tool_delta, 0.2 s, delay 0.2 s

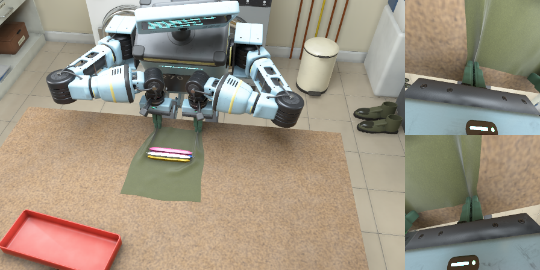R -165 980 1043, -1 100 1, -99 -1 15, 2. L -11 979 1023, 0 100 0, -99 0 14, 2. Base. Camera 995, 0 70 71, 100 -1 0

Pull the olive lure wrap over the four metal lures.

R541500458500488500501 L547499455500486500501 B500500500
